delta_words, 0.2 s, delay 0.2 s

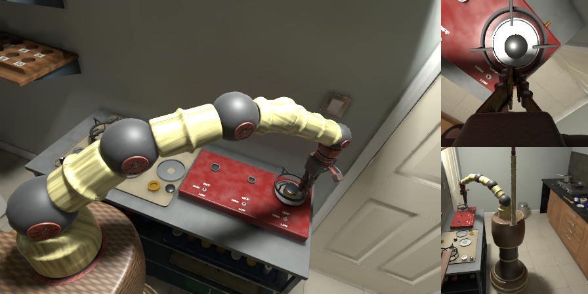R 438 745 604, 0 100 0, 90 0 45, 4. Base. Camera 912, 10 68 73, 99 -14 0

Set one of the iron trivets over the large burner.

R right 7 down 19 near 2 tipaway 0 close 4 B500500500
